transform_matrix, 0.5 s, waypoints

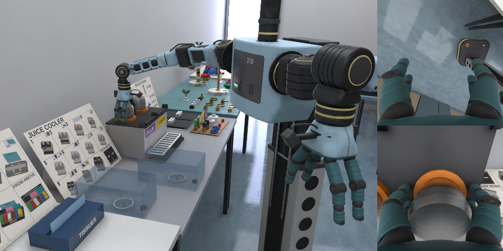R 423 -618 185, 0 0 -100, 56 83 0, 111, tips 19 -64 131, 19 63 131, -19 63 131, -19 -64 132. L 236 527 378, 0 0 -100, 0 -100 0, 112, tips 19 66 131, 19 -66 131, -19 -66 131, -19 66 131. Base. Camera 619 937 677, -30 -90 -33, -95 31 2
right matrix: -0.828 0.561 0.004 0.423 0.561 0.828 0.000 -0.618 -0.003 0.002 -1.000 0.185; gripper: 0.111; thumb: 0.019 -0.064 0.131; index: 0.019 0.063 0.131; middle: -0.019 0.063 0.131; ring: -0.019 -0.064 0.132
left matrix: 1.000 0.000 -0.002 0.236 0.000 -1.000 0.000 0.527 -0.002 0.000 -1.000 0.378; gripper: 0.112; thumb: 0.019 0.066 0.131; index: 0.019 -0.066 0.131; middle: -0.019 -0.066 0.131; ring: -0.019 0.066 0.131
base: 0.000 0.000 0.000

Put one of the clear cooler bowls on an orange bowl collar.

right matrix: -0.828 0.561 0.004 0.424 0.561 0.828 0.000 -0.618 -0.003 0.002 -1.000 0.250
left matrix: 1.000 0.000 -0.001 0.236 0.000 -1.000 -0.001 0.527 -0.001 0.001 -1.000 0.378
